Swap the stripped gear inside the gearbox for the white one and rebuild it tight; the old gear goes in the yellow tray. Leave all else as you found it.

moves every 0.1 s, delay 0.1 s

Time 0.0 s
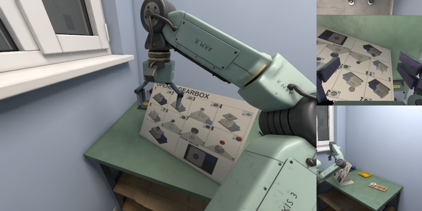C531 R503551334500600500405500530120e568533288

hold
R500498500
R500491500e500491500
R500483500e500483500
R500476500e499477500
R500474500e498477500
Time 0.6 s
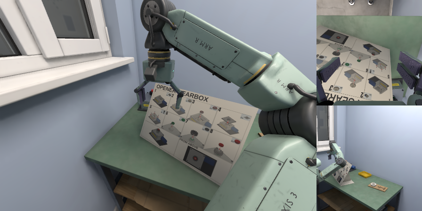C531 R503550334500600500405500530120e568533288

R500476500e499478500
R500480500e500480500
R500480500e500480500
R500480500e500480500
R500481500e500480500
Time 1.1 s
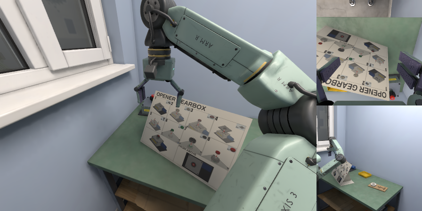C531 R503549334500600500405500530120e567533288

R500483500e501481500
R500487500e503483500
hold
hold
hold
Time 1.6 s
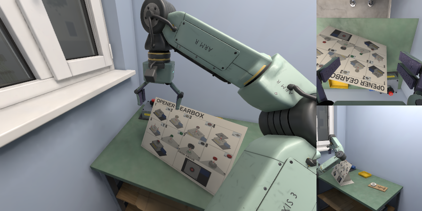C531 R503551334500600500405500530120e568533288

hold
hold
R507495503503506502460
R515492507506514503460
R525492510506526506460
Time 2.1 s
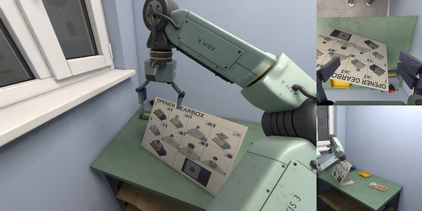C531 R505550334498600503407497536119e569533286

R532496513505536508460
R537499515501541511460
R538502515497543513460e515502473
R536504514493540515460e512504479
R534505514490536516460e510507485
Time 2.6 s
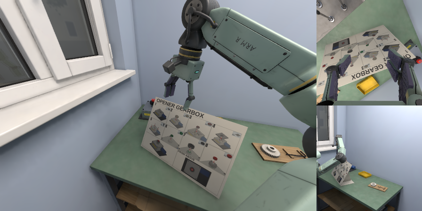C531 R522549341485598510451484586078e576534273

R531506513488532516467
R529506512486529516500
R526506510485526515500
R524506510485524514500
R522507510485523513500
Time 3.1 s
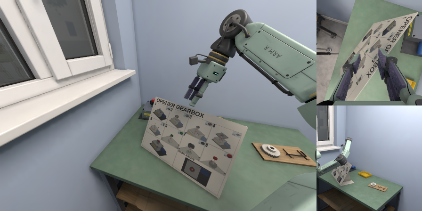C531 R538552348461592501506502600041e581538270

R521507509485522512500
R520507509484522511500
R519508509484521511500
R517509508486520510500e504506501
R515510507487519508500
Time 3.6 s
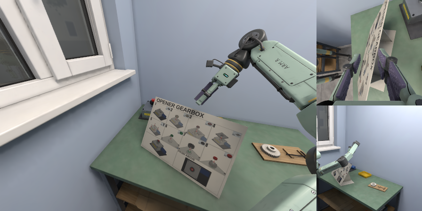C531 R548556352441581496539533586041e583544273

R511511506488515506500
R506512505490510504500
R502508503494505501500
R500502501
hold
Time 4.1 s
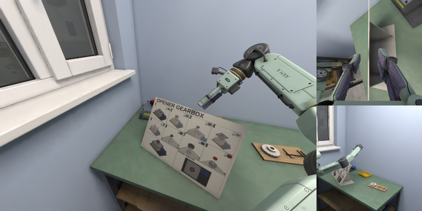C531 R552561355434575495552550569041e584547273

hold
R494508500501499500486
R487516500
R483521499
R482521499
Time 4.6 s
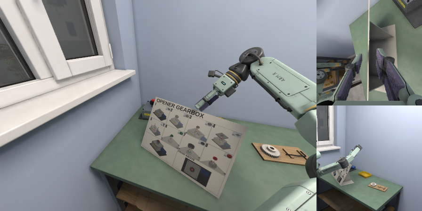C531 R549565355434575495551549570029e585548273

R485518499
R488513499
R493507499
hold
R500500500
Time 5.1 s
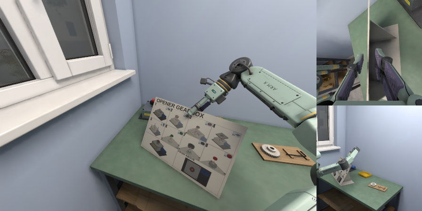C531 R542572354434575495551549570027e587551270

R500500500500500500474
hold
hold
hold
hold
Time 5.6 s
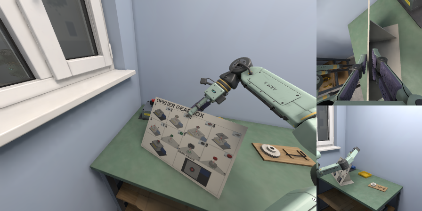C531 R542572354434575495551549570011e587551270

R501501501
hold
hold
hold
hold
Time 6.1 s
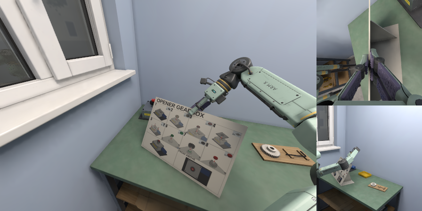C531 R542572354434575495551550570003e587551271

R500492500e497493500
R500483500
R500476500
R500475500e495496508
R500475500e497501509
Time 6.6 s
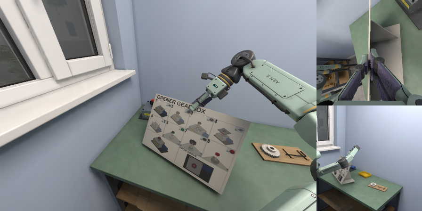C531 R543565354435576495552549570003e585547271

R500475500e496498508
R501475499e495494506
R504478498500501501500
R516483492500505501500
R530488485500509501500
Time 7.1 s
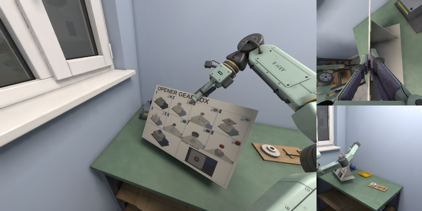C531 R543554354435576496552549570003e583545274

R542494480500514500500
R547499478499517500500
R549503477499519501500e509501457
R550504476499519501500e506501456
R551506476499519500500
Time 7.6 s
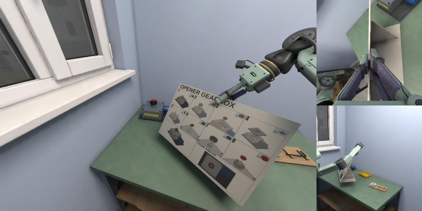C531 R566552343436575515570549552003e588545257

R550507476499518500500
R549509478499518500500
R550510477500519500500
R550511477500519500500e498504467
R550512476500519501500
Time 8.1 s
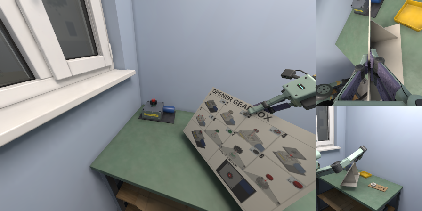C531 R593557331445575536583549526003e589548238

R548513477499519501500
R544516479499517500500
R537517482500514500500
R529517486500511500500
R516515493
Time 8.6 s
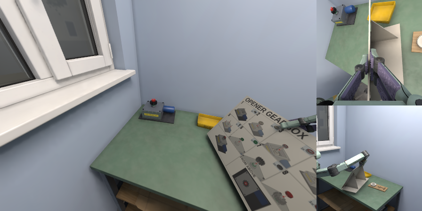C531 R614564321457575550587549501003e589551224

R507514497
R501513499500500501500
R500511499
R500506500
hold
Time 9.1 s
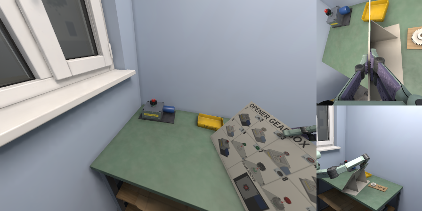C531 R618571319459575552587550497003e589555221

R500501500
hold
R499501500500500499524
hold
hold
hold
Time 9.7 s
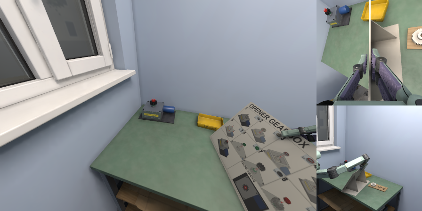C531 R618572319459575552587549497013e589555220

hold
hold
R501499499
R505492494
R509483488
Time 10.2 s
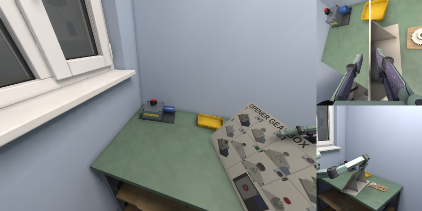C531 R618572318459575552587549497030e589555220

R512475485
R510471485500500500514e496484507
R495469497e495483506
R478469510e498491506
R464477524e499496505
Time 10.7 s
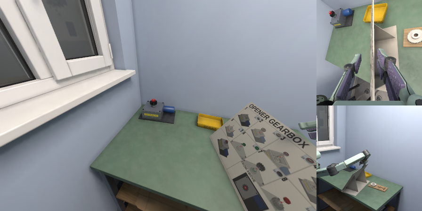C531 R622560313460575552587549496037e588550223

R458490531e502502505
R456498535e504506506
R456501536
R456504537
R455505537e506506516
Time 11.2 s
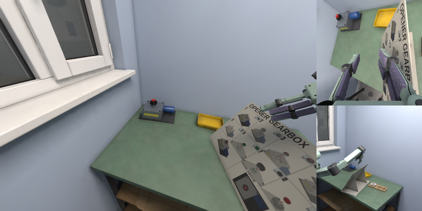C531 R599554330460576552587549496044e588550226

R457506537e507508519
R458508537
R457509537
R457509536e502500525
R458509536e504506530
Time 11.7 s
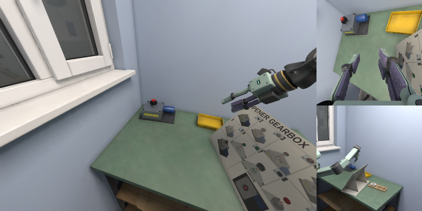C531 R576558350459576552587549496044e591550236

R458509537
R458510537
R459510536e499503535
R463507532e499506534
R468506527
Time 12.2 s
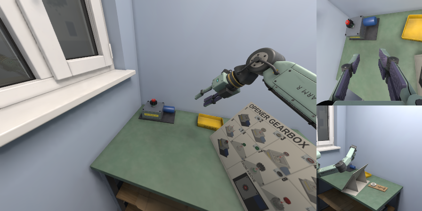C531 R556562367459576551587549496044e591551253

R481503516
hold
hold
hold
R500500500
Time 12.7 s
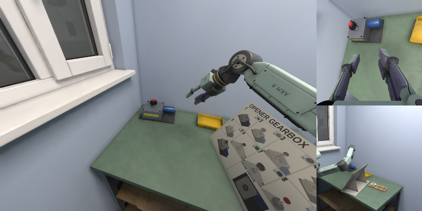C531 R547564374459575552587549496044e590551261

B505505500
B513513500
B523523500
B530530500
B535536499
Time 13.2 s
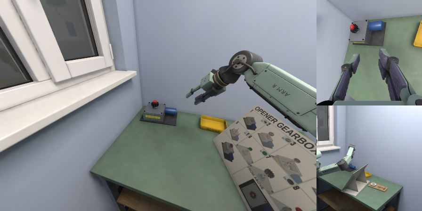C531 R547564374459575552587549497044e591551258

B537537499
B534535499
B530530500
B523523500
B515514500
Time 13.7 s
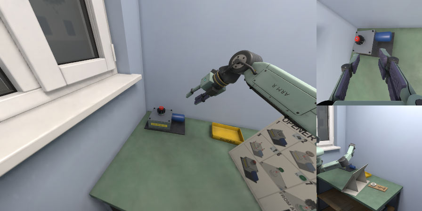C531 R547564374459575552587549497044e591551258

hold
hold
hold
hold
hold
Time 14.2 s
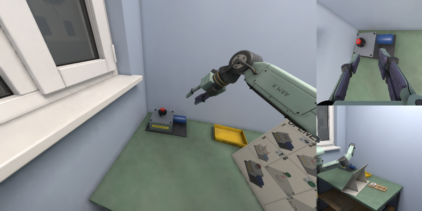C531 R547564374459575552587549497044e590551261

hold
hold
R494497505498506499500e497495505
R488495510496514498500e493489512
R480498516492525497500e487483522
R477504520489535496500e480481535
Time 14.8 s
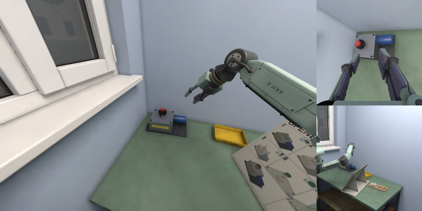C531 R546563376463576553587549491044e588549263

R473509523486542496500e473483550
R472511523485544498500e466490561
R472512523485545500500e461501569
R472515522485545502500e455505567
R471517522485545504500e448501560
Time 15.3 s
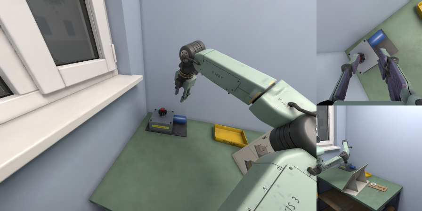C531 R532567388504590543555534424044e574543289

R472518520486543506500e447500549
R471519520488543509500
R472521520489543510500
R475522518491540511500
R478521515493535511500
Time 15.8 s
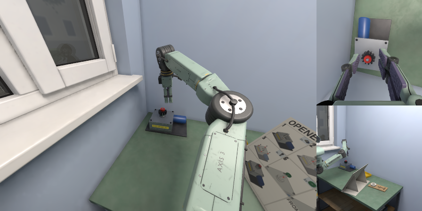C531 R517576399512599510479513403044e547546315

R484521512496527509500
R488519509498518506500
R495511504500508503500
R498503501
R500499500500500500500
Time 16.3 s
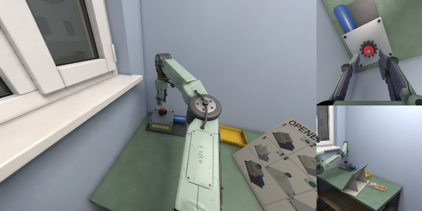C531 R510586404501600500441500419044e538552323

R500499500500500500500
R500501500
R501509500
R502517501
R503523501
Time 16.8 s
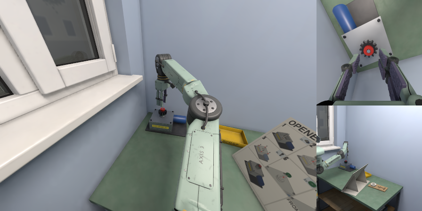C531 R509586404500600500440500420044e539553323

R501524500
R500521499
R500514500
R500506500
R500502500
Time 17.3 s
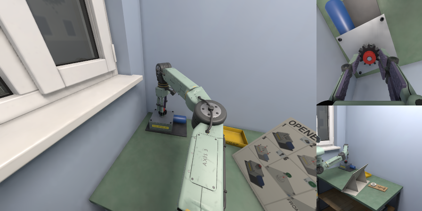C531 R510597404500600500440500420044e543557323

hold
R500500500500500500460
R500501500500500500460
R500501500500500500460
R500500500500500500461
hold
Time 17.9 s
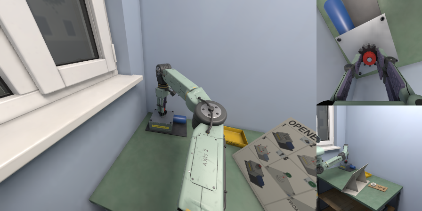C531 R510598404500600500440500420031e544558323

hold
hold
hold
hold
hold
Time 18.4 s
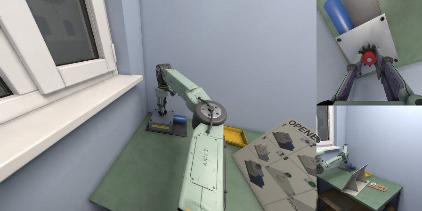C531 R510598404500600500440500420028e544558323

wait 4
R500499499500475500500
R500499499500450500500
R500499500500437500500
R500499500500437500500
R500499500500437500500
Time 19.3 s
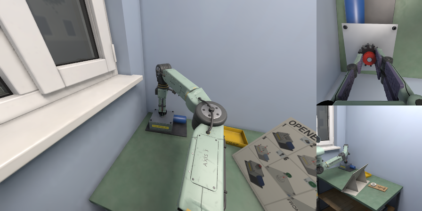C531 R510598404500600500491500400028e544558323

R500499500500438500500
R500499500500438500500
R500499500500437500500
R500499500500438500500
R500499500500439500500
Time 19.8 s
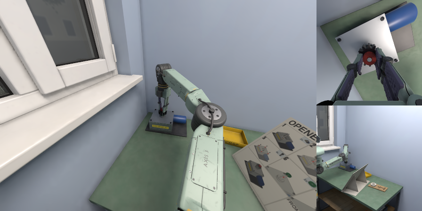C531 R510598404500600500580500440028e544560323

R500499500500439500500
R500499500500438500500
R500499500500437500500
R500499500500438500500
R500499500500439500500
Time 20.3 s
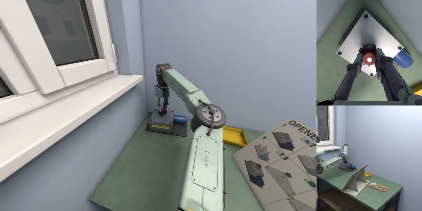C531 R510598404500600500583500555028e544561324

R500499500500437500500
R500499500500438500500
R500499500500437500500
R500499500500437500500
R500499500500437500500
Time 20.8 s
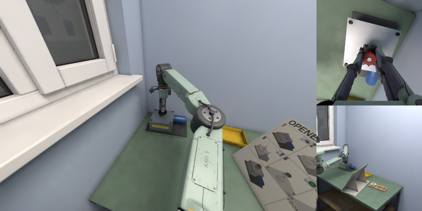C531 R510598404500600500499500600028e544562324

R500499500500438500500
R500499500500437500500
R500499500500437500500e500494498
R500499500500442500510
R500499500500463500500
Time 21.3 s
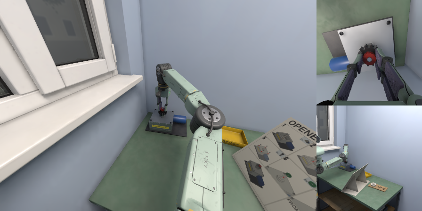C531 R510598404500600500405500531028e544562324

R500499500500484500500
hold
hold
hold
hold
hold
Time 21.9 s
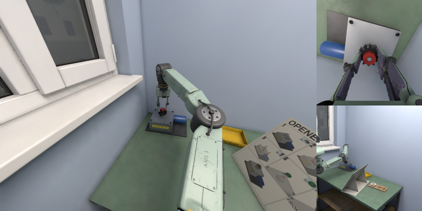C531 R510598404500600500400500498038e544561324

hold
R500501500
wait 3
R500500500500525500500
R500500500500549500500
R500500500500560500500
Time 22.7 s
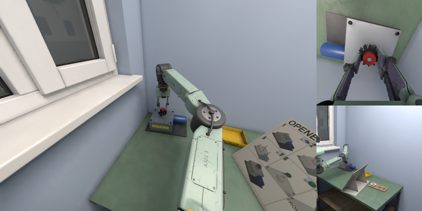C531 R510598404500600500401500510038e544561324

R500500499500561500500
R500499499500562500500
R500499500500563500500
R500500500500563500500
R500501500500562500500
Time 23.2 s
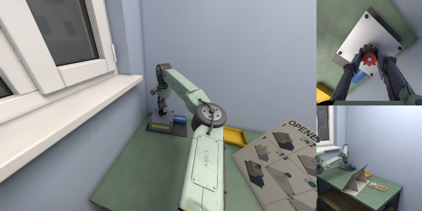C531 R510598404500600500464500593038e544560323

R500500500500562500500
R500500500500562500500
R500500500500563500500
R500500500500563500500
R500499500500561500500
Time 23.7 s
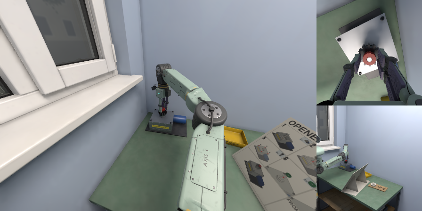C531 R510598404500600500560500580038e544558323

R500500500500562500500
R499500500500563500500
R500500501500563500500
R500499501500562500500
R500500500500561500500
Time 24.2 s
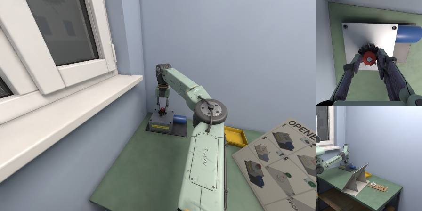C531 R510598404500600500595500470038e543555322

R500500500500562499500
R500500500500563500500
R500500500500561500500
R501500500500563500500
R500500500500563500500
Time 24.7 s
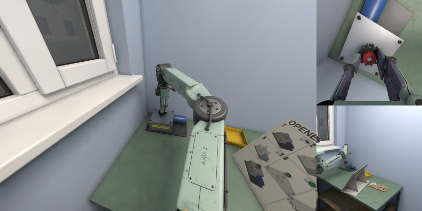C531 R510598404500600500516500401038e543553321

R500500500500559500462
R500500500500538500500
R500500500500516500500
hold
hold
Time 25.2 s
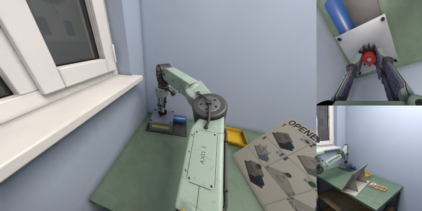C531 R510598404500600500441500420029e542550320

hold
hold
R500500500500475500500
R500500500500450500500
R500500500500440500500
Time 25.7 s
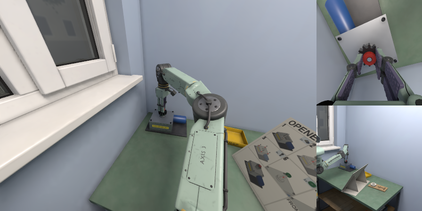C531 R510598404500600500451500413028e542551321

R500500500500438500500
R500500500500437500500
R500500500500437500500
R500500500500437500500
R500500500500439500500
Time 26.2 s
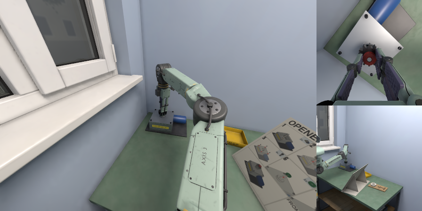C531 R510598404500600500556500417028e543554322

R500500500500438500500
R500500500500437500500
R500500500500437500500
R500500500500438500500
R500500500500438500500
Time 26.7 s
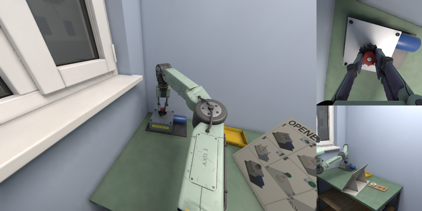C531 R510598404500600500599500514028e543556322

R500500500500438500500
R500500500500437500500
R500500500500438500500
R500500500500438500500
R500500500500439500500
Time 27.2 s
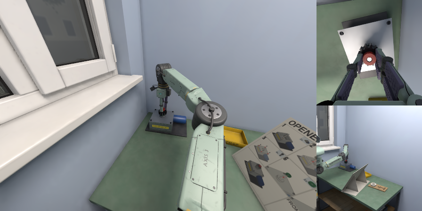C531 R510598404500600500541500591028e544558323

R500500500500437500500
R500500500500438500500
R500500500500438500500
R500500500500437500500
R500500500500438500500
